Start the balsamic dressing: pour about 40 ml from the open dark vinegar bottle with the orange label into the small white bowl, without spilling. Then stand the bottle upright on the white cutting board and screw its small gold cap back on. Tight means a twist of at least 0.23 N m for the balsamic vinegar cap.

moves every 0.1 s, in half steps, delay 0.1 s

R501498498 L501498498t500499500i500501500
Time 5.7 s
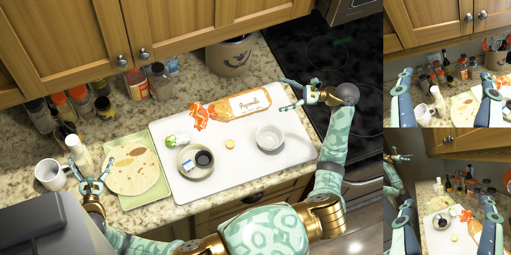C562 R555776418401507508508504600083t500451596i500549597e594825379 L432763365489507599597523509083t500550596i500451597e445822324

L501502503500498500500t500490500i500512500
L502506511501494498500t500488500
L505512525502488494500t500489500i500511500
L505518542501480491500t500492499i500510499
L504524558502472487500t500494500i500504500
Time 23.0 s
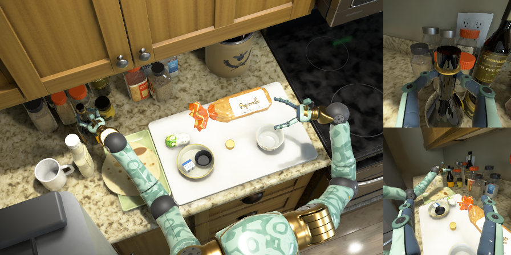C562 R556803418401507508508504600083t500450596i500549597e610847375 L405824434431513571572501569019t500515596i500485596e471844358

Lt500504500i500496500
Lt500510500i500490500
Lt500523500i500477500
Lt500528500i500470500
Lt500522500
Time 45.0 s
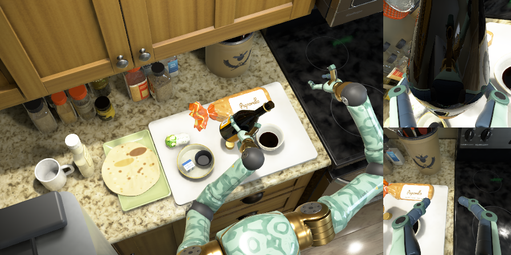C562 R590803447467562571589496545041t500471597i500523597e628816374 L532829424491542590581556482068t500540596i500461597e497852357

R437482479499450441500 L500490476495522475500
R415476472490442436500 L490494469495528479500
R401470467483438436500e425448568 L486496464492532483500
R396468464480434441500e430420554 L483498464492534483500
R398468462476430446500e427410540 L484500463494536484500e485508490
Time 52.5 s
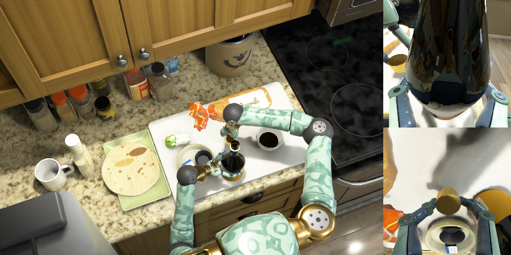C562 R524850421499600500551500414023t500484595i500518596e584804401 L525848398584537539542501409068t500540596i500460597e482869330

R499388497500488500500
R499384497500488500500
R498384496500488500500
R499390487500488500500
R496400473498488499500e484446484
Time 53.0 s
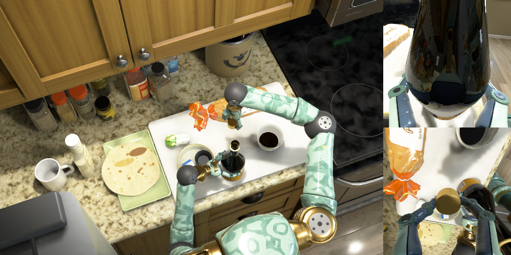C562 R524820421500600500561501420023t500484595i500518596e582790400 L525848398584537539542501409068t500540596i500460597e482869331

R493416457500488500500e490440479
R493432440500486500500e497450479
R494454426500486500500e503458481
R493474421500488500500e508464481
R496490427500488500500e509478487
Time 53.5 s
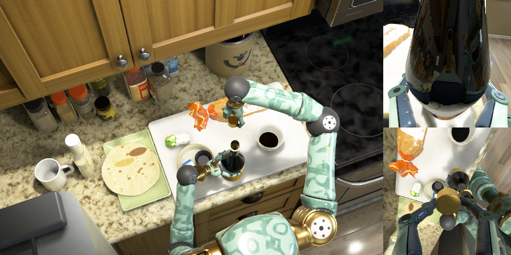C562 R523799409500600500570500429023t500484595i500518596e581776394 L525848398584537539542501409068t500540596i500460597e482869331

R499498441500488500500
R499502458500490500500
R499502473500494500500
hold
hold
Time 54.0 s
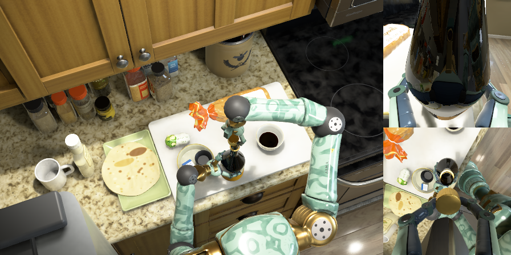C562 R522798395500600500576500436023t500484595i500518596e582773392 L525848398584537539542501409068t500540596i500460597e482869331

hold
hold
hold
hold
hold
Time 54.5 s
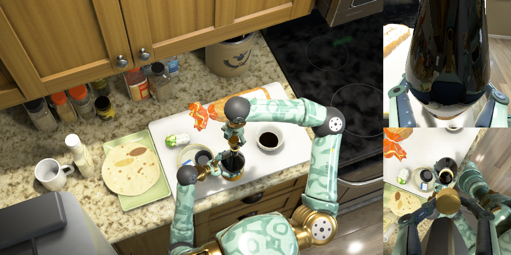C562 R522798395500600500577500436023t500484595i500518596e582773392 L525848398584537539542501409068t500540596i500460597e482869331

R502506501
R502514504
R504524508
R508532510
R508534510
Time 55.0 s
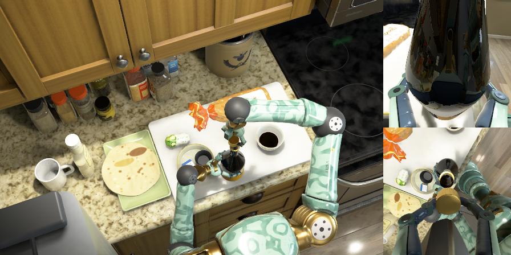C562 R523802396500600500577500436023t500484595i500518596e583774393 L525848398584537539542501409068t500540596i500460597e482869331

R506534509
R504530505
R500524500e503506502
R499518497
R499514497
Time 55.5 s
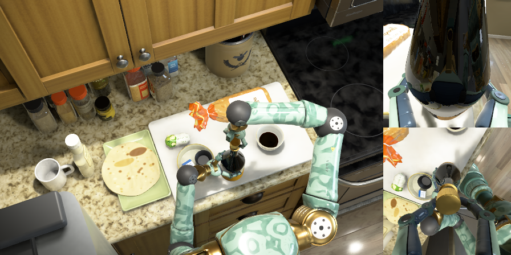C562 R524810398500600500577500436023t500484595i500518596e586779395 L525848398584537539542501409068t500540596i500460597e482869331

R499510497
R499506497
hold
hold
R499504497500518500500
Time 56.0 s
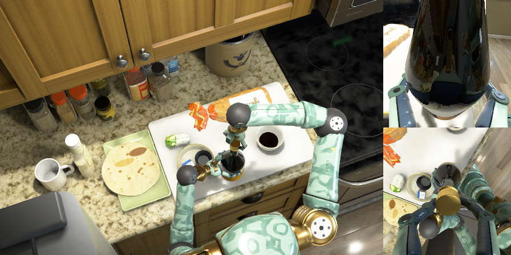C562 R524812398500600500577500436023t500484595i500518596e586779395 L525848398584537539542501409068t500540596i500460597e482869331

R500504500500542500500
R500504500500566500500
R501504498500584500500e500486493
R501504498500592500500
R501504498500592500500e501482491
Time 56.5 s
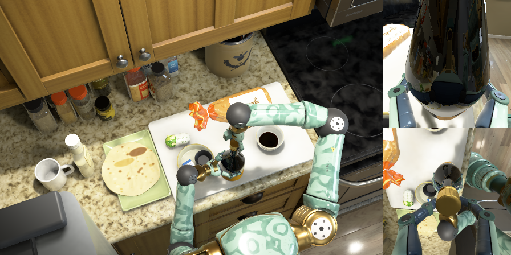C562 R524812398500600500541500409023t500484595i500518596e587778394 L525848398584537539542501409068t500540596i500460597e482869331

R501504498500594500500
R501504498500594500500t500528484
R501504498500594500500e499484490
R501504498499594497500
R501504498498594499500
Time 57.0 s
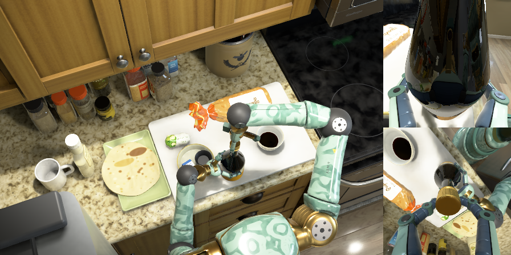C562 R525813398499600500457500410023t500484595i500518596e587773392 L525848398584537539542501409068t500540596i500460597e482869331

R501504498500594500500e499480487
R502504497501594498500
R502504497501594498500
R501504498500594500500e499482487
R501504498500594500500
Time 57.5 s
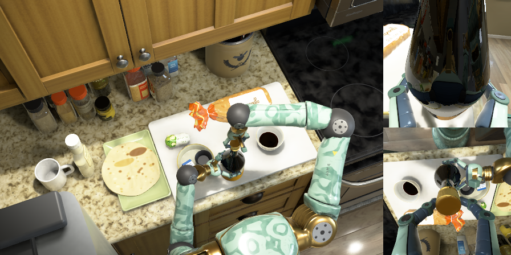C562 R525813398500600500403500475023t500484595i500518596e587768389 L525848398584537539542501409068t500540596i500460597e482869331

R502504497500594500500 Lt500463493i500555478
R501504496500594500500e494478484
R499504497501594498500
R501504498501594498500
R502504497500594500500e494492494
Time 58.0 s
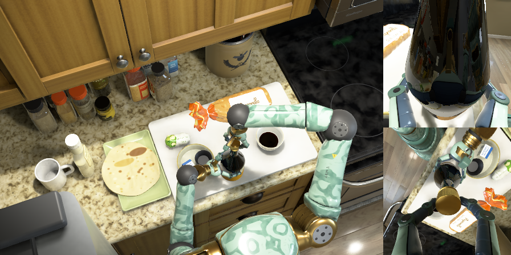C562 R525813398500600500419500558023t500484595i500518596e586762384 L525848398584537539542501409068t500540596i500460597e482869331

R501504496500594500500
R499504497500594500500e496500499
R499504497498594499500e498506506
R501504498498594499500
R499504497500594500500e497500501
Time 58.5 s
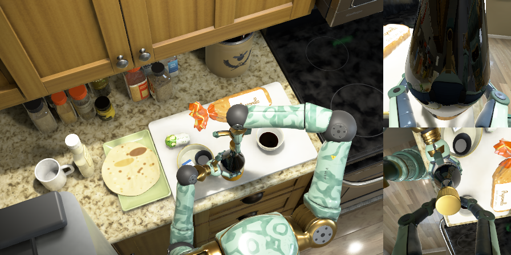C562 R524813398500600500493500600023t500484595i500518596e585761383 L525848398584537539542501409068t500540596i500460597e482869331

R499504497500594500500i500460468e499502502
R501504498500592500500e500508507
R499504497500576500500
R499502497500554500500
R499502497500530500500
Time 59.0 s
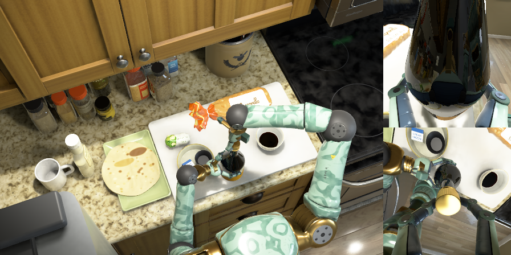C562 R524813398500600500567500574023t500484595i500518596e585761383 L525848398584537539542501409068t500540596i500460597e482869331

R501502498500514500500
hold
hold
R499502497500516500500
R499502497500528500500e496502502
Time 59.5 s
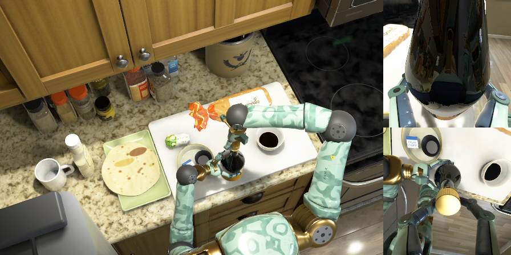C562 R524813398500600500576500565024t500484596i500518596e585760382 L525848398584537539541501409068t500540596i500460597e482869331

R501502498498522499500
hold
hold
R502502494
Rt500523489i500467480 L501506498t500471498i500545489
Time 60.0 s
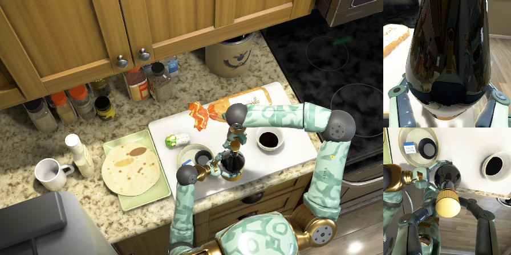C562 R524813398500600500584500555023t500484596i500517596e584760382 L525848398584537539541501409068t500540596i500461597e482869331

Rt500508498i500487496 Lt500490501i500517501
Rt500499500i500501500 L500506500t500501500i500499500
Rt500497500i500503500 Lt500503500i500497500
Rt500495500i500504500 Lt500504500i500495500
Rt500484500i500514500 Lt500509500i500491500
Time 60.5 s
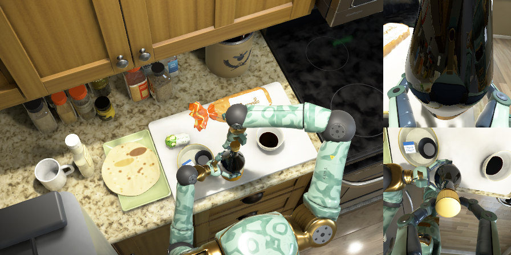C562 R524813398500600500584500555028t500481596i500520596e584760382 L525849398584538539542501409073t500543595i500459597e482869330

Rt500485500i500514500 Lt500507501i500493500
Rt500490500i500510500 Lt500504501i500497500
Ri500504500
Lt500499500
Lt500499500
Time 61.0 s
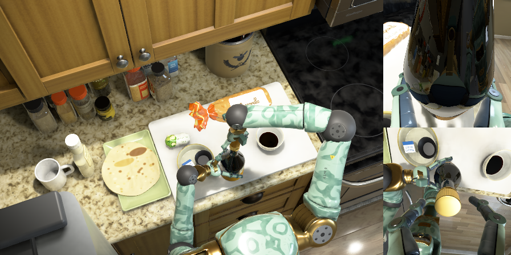C562 R524814398500600499584500554056t500466596i500533596e584760382 L525849398584538539542500409083t500551596i500451597e482869330

hold
R499498497
R499492497
R502482497
R506470492503500502500
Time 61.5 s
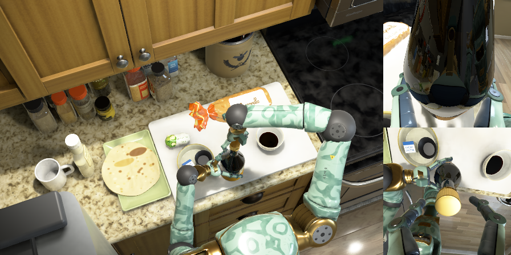C562 R524813398500600499584500554056t500466596i500534596e584760382 L525849398584538539542500409083t500550596i500451597e482869330

R510462485507500504500
R520458470512500508500e539498485
R532460456517500514500e557502480
R539468449520500516500e566504474 L498498496
R539478449520500516500e561514481 L494496494
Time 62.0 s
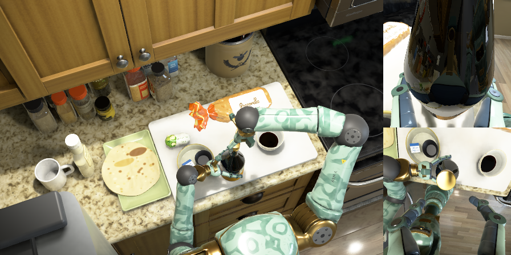C562 R528803392494599508584501554056t500466596i500534596e593759378 L525849398584538539542500409083t500550596i500451597e482869330

R528486461515500513500e544520491 L482492490
R517492475510500507500e527514496 L473486487
R506496487 L462480482
L454474476
R499498497500500500500 L449464473
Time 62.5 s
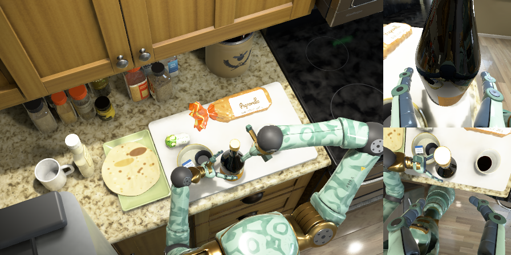C562 R535800384484597520584502555056t500466596i500534596e604762374 L519846395584538539542500409083t500550596i500451597e479869329

L449458473
L454458476
L460460480
L471468485e485490512
L483478489
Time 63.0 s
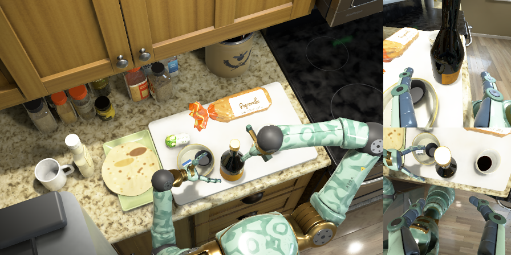C562 R535800384484597520584502555056t500466596i500534596e605762374 L506836389584538539542500409083t500550596i500451597e469866329

L493490493
L498496496
hold
hold
hold
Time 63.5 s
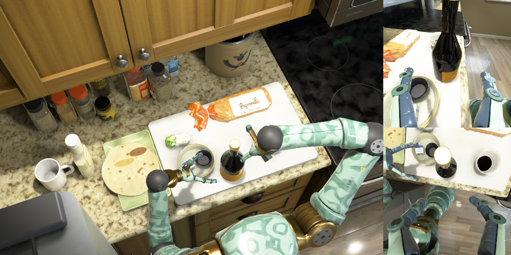C562 R535800384484597520584502555056t500466596i500534596e604762374 L504833388584538539542500409083t500550596i500451597e468865330

hold
L500500500
hold
hold
L501498498
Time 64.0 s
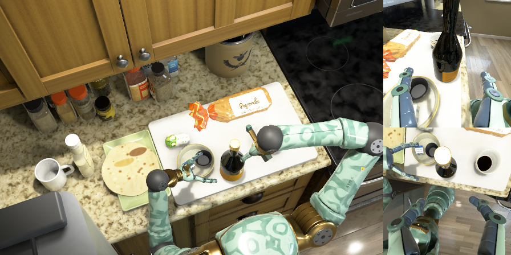C562 R535800384484597520584502555056t500466596i500534596e604762374 L504833388584538539542500409083t500550596i500451597e468865331

hold
hold
hold
hold
hold
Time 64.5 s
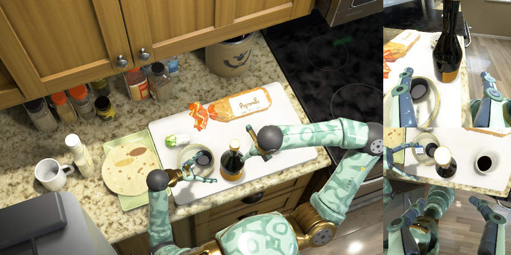C562 R535800384484597520584502555056t500466596i500534596e604762374 L504833388584538539542500409083t500550596i500451597e468865331

hold
hold
hold
hold
hold
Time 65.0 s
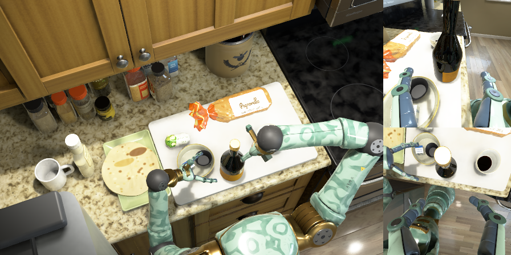C562 R535800384484597520584502555056t500466596i500534596e604762374 L504833388584538539542500409083t500550596i500451597e468865331

hold
hold
hold
hold
